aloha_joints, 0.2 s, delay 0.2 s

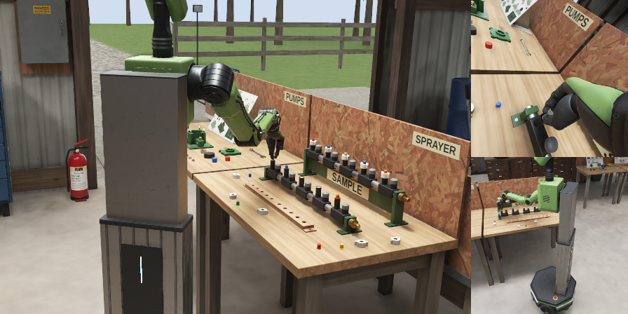R joints 45 9 53 -63 11, 717 -264 119, 0 0 -100, 97 -26 0, 2, tips 14 38 124, 23 54 125, 6 56 125, -10 42 58. Torso joints 810. Base. Camera -1573 -587 743, 94 20 -27, 21 -98 2
[0.791, 0.156, 0.932, -1.091, 0.187, 0.02, 0.014, 0.038, 0.124, 0.023, 0.054, 0.125, 0.006, 0.056, 0.125, -0.010, 0.042, 0.058, 0.810, 0.000, 0.000, 0.000]

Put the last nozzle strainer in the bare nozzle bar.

[0.784, 0.153, 0.920, -1.072, 0.188, 0.00, 0.013, 0.044, 0.122, 0.023, 0.052, 0.124, 0.006, 0.052, 0.124, -0.010, 0.041, 0.058, 0.810, 0.000, 0.000, 0.000]
